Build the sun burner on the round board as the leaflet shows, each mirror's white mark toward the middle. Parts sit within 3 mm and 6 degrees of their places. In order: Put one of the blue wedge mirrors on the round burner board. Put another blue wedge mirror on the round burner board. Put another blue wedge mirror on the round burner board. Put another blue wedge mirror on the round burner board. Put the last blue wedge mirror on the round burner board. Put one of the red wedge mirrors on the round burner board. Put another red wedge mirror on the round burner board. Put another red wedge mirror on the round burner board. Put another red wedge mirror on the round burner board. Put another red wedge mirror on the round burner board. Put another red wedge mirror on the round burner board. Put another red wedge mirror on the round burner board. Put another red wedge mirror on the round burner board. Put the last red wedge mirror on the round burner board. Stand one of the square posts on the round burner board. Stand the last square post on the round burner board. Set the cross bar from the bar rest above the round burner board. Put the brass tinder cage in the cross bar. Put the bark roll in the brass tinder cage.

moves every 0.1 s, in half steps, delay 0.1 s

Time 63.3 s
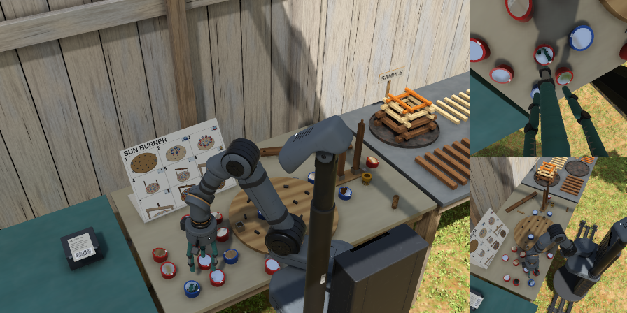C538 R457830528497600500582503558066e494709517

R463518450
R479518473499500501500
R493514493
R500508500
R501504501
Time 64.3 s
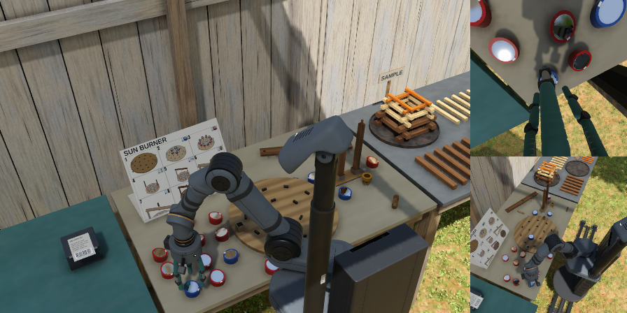C538 R449835517500600500578500563066e484714511

R500540500
R500536500
R500528500
R500514500
hold
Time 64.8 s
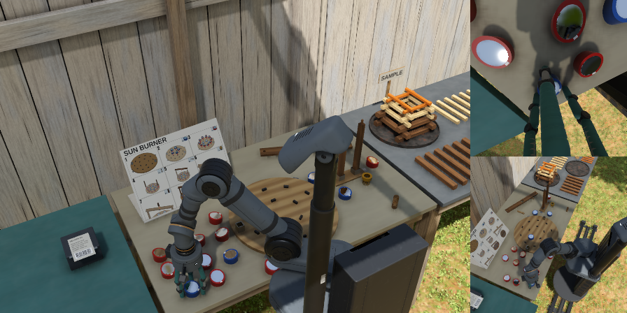C538 R449845517500600500578500563066e477720512

hold
R500498500500500500480
R500500500
hold
hold
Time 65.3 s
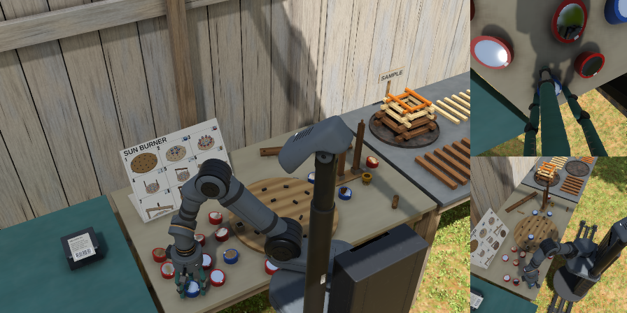C538 R449845517500600500578500563062e477720512

hold
hold
hold
hold
R500478500
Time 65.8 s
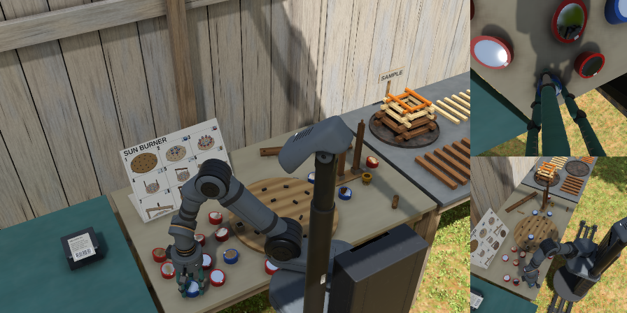C538 R449846517500600500578500563052e477720512

R501456501
R511444509
R522444517499496499500
R538458533499478499500
R553476546499460499500
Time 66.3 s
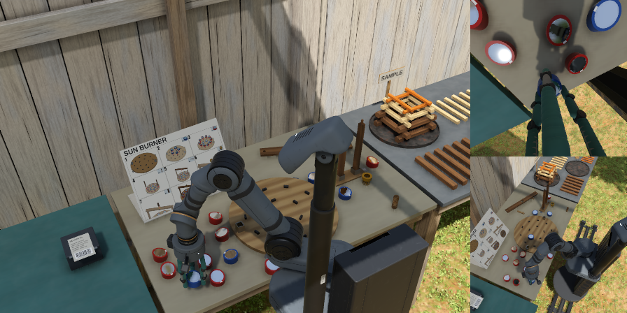C538 R452833520499600500575501566052e486713512

R566490556499452499500
R571494562500452500500
R571496562501454499500
R571496562501454499500
R571498562500454497500
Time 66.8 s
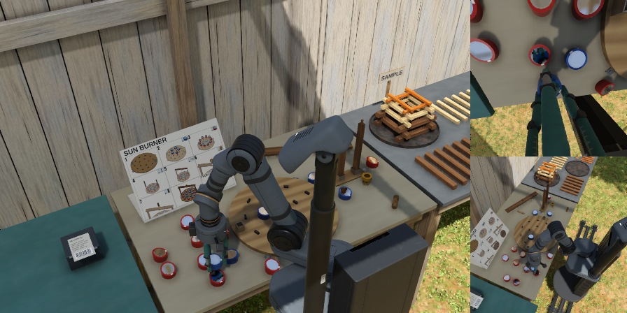C538 R470831535499600500540500591052e499708523

R572498563499454499500
R572496563499454499500
R574496562500454500500
R573496561501454499500
R571496562501454499500
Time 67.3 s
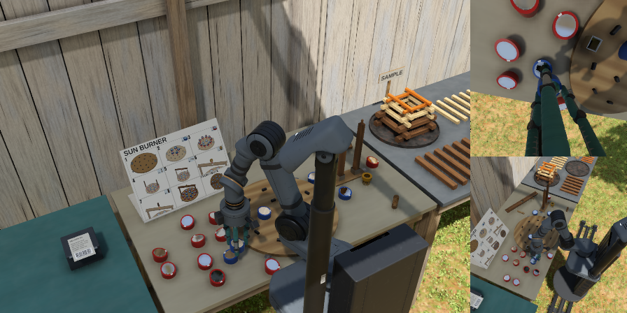C538 R488830551500600499502501600052e513705535

R571496562501454499500
R572498563500454500500
R572498563500454500500
R571496562501454499500
R571496562501452499500
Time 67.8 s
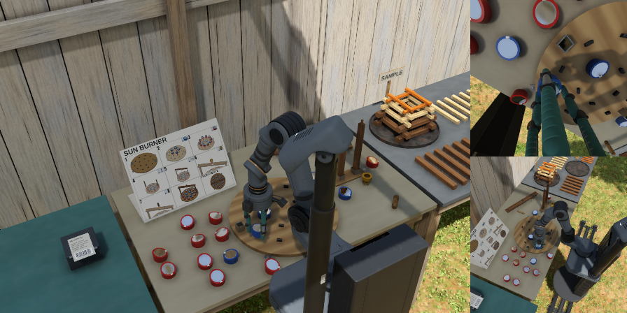C538 R509829570500600500456500590052e529705546

R570498561501452499500
R564500555500452500500
R554504548500454500500
R545516538501470499500
R533526529
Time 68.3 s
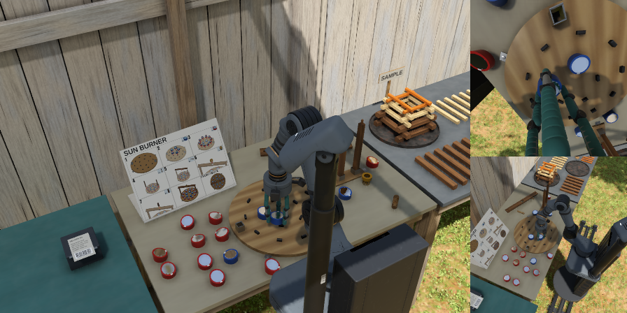C538 R525829583500600500424500565052e542706556

R518524516
R506516506
R500508500
R499506499
hold
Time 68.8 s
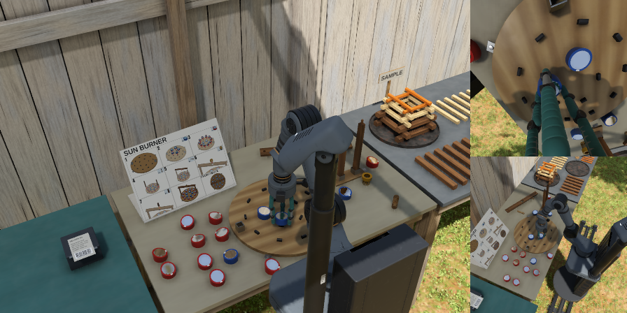C538 R530834588500600501422500562052e543709562

hold
hold
R499510499
R499522499500498500500
R499524499
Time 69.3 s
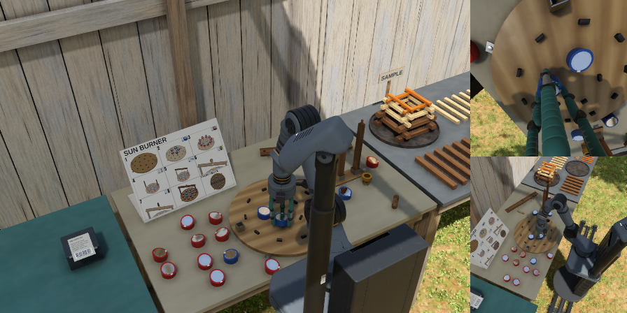C538 R529836587500600501421500562052e542710563

R500520500
R500516500
R500512500
R500510500
R500510500
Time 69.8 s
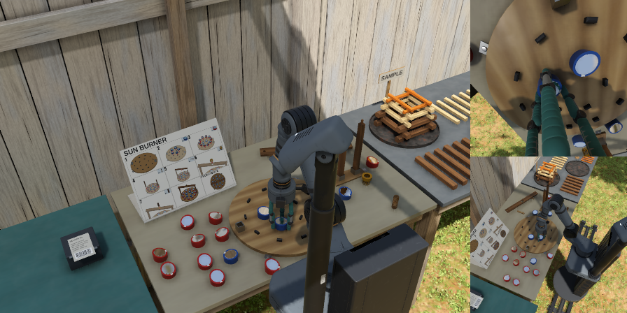C538 R529841587501600501421500561052e540712567

hold
hold
R500502500499500499511
hold
R500502500500500500500
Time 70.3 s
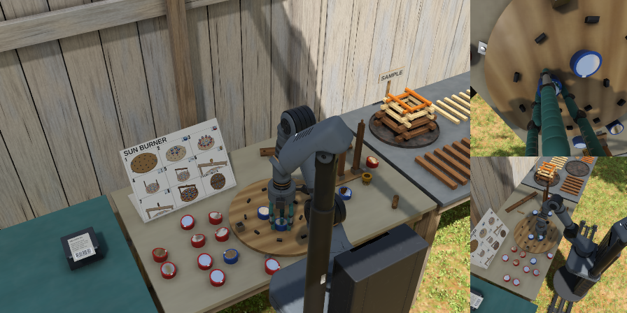C538 R529842587501600500421500561054e539713568

hold
hold
hold
R500478500
R500454500
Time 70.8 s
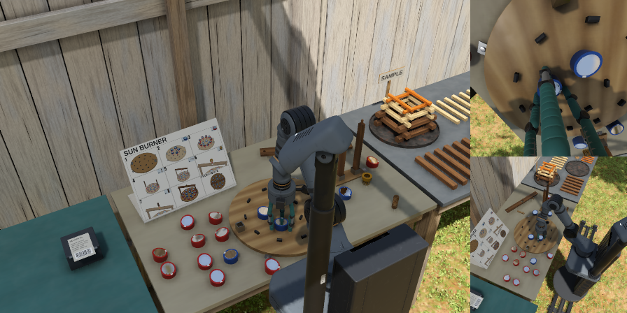C538 R529842587501600500421500561063e539713568

R499434499
R494428494
R473442481500504500500
R450466465499510499500
R430488451499514499500
